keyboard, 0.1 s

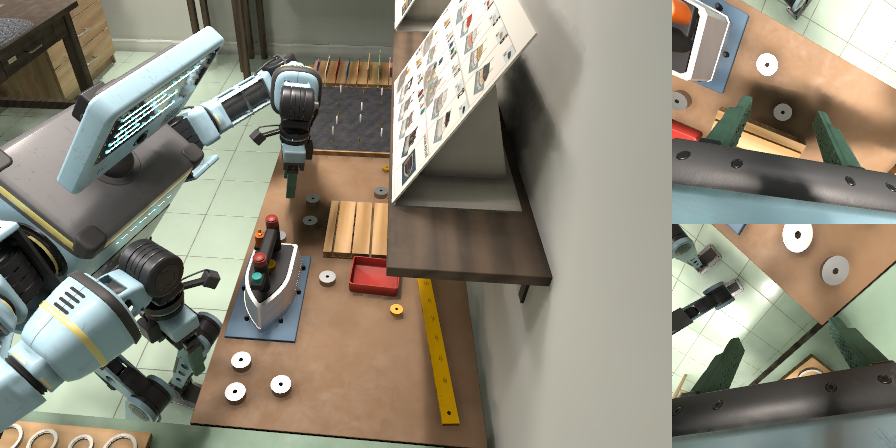R -283 752 545, -1 100 1, 76 1 -65, 97. L -117 715 995, -14 99 -2, -13 0 99, 70. Base. Camera 862, -1 65 76, 100 1 0

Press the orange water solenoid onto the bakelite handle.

L> d16 f9 w13 q2 l2
